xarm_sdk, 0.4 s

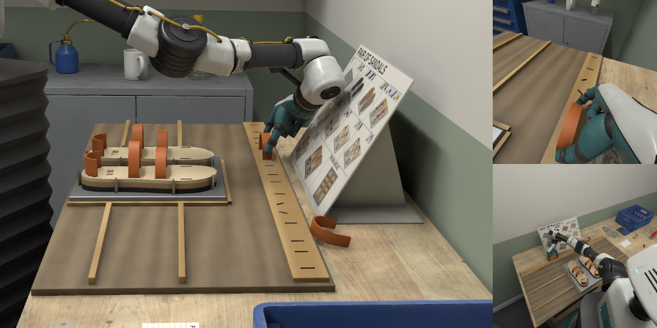R 357 -552 47, -24 41 -88, 86 50 0, 53, tips 15 0 125, 15 93 126, 7 44 64, -9 41 58, -21 40 53. Base. Camera -1256 -1272 525, 86 41 -29, 44 -90 3
arm.set_servo_cartesian([356.7, -551.8, 47.3, 179.9, -28.0, 120.4])
arm.set_gripper_position(473)
arm.move_thumb(15.2, -0.1, 124.7)
arm.move_index(14.7, 93.1, 125.6)
arm.move_middle(6.7, 43.6, 64.1)
arm.move_ring(-9.4, 40.7, 57.6)
arm.move_little(-21.3, 40.3, 52.6)
base.move(0.0, 0.0, 0.0)

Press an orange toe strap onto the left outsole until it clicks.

arm.set_servo_cartesian([357.5, -550.0, 59.8, 179.9, -28.0, 120.3])
arm.set_gripper_position(343)
arm.move_thumb(16.2, 17.3, 125.7)
arm.move_index(15.5, 75.8, 126.1)
arm.move_middle(6.6, 45.3, 62.4)
arm.move_ring(-10.4, 41.6, 56.7)
arm.move_little(-21.3, 41.2, 50.7)
base.move(0.1, 0.0, 0.0)
